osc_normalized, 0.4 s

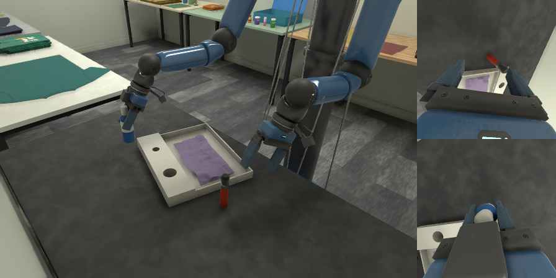R 678 -320 920, 48 -15 -87, -30 -95 0, 43. L 540 161 931, 43 -15 -89, 84 -29 45, 94. Base. Camera 1081 500 1434, -59 -59 -56, -71 71 1

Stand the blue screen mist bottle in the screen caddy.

[-0.002, 0.515, 0.126, 0.004, 0.002, 0.149, 0.31, 0.000, 0.000, 0.000, 0.000, 0.000, 0.000, -0.99, 0.000, 0.000, 0.000]
